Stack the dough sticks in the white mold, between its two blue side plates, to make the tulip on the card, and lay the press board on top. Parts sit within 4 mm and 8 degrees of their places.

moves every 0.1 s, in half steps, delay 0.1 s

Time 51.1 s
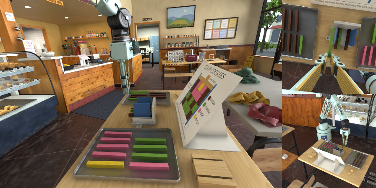C520 R477557427501600502484502401012e416402355

R492520421
R496542446
R497562476
R498570492
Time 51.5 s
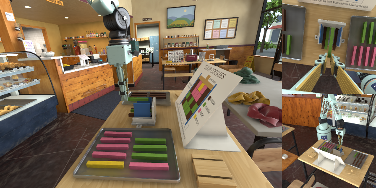C520 R476561413500600502484502401012e416398347

R500564500
R499550498
R499534498
R498528497
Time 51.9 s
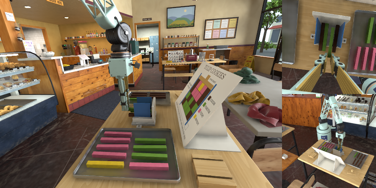C520 R475576412500600500484500401012e421403353

R500520496
R499514494
R500510496
R501508497
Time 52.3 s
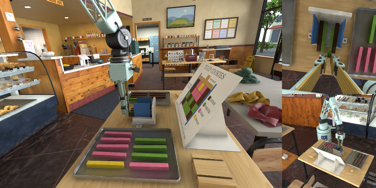C520 R475580411500600500484500401012e423405354

hold
R500502500500500500509
hold
hold
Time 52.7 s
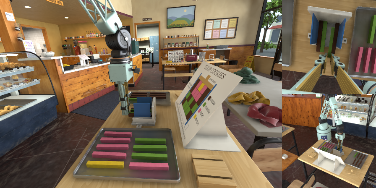C520 R475580411500600500484500401015e424406355

hold
R496498500
R479498503
R461498505
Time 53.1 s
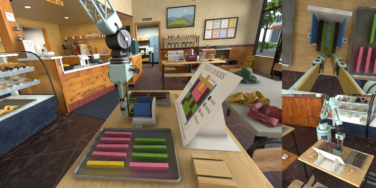C520 R475580411500600500484500401022e424406355

R468500493
R488498479
R515498479
R533500489
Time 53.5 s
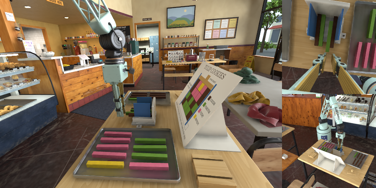C520 R470580408501600500484500401022e420403354

R532502495
R521500497
R510498497
hold
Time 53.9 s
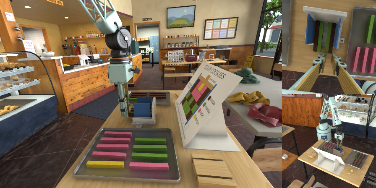C520 R476580407500600500484500401022e424405353

hold
hold
hold
R492498502
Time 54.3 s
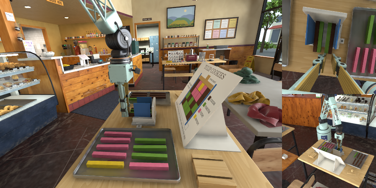C520 R476580407500600500484500401022e424405353

R487496498500500500504
R482494474
R483494445500498500500
R486492422
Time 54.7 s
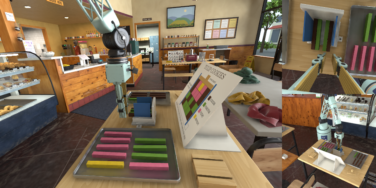C520 R473579404500600500485500401026e422403351

R493492411501496502500
R513492408
R535494414498496501500
R554496423
